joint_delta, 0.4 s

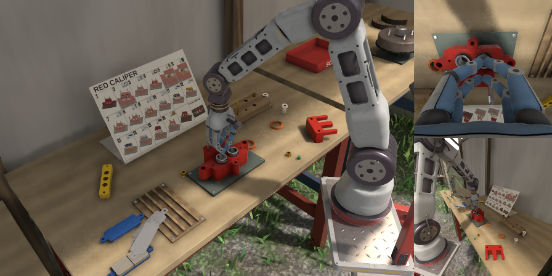R joints 16 15 118 -1 47 -64, 738 -127 946, 0 -1 -100, 66 75 -1, 0, tips 19 -6 147, 18 9 147, -18 5 147, -18 -9 147. Torso joints 347. Base. Camera 626 873 1752, 12 -78 -61, -99 -12 -5

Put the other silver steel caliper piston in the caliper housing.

R500525517504456497500t500508496i500489495m500489495r500511495
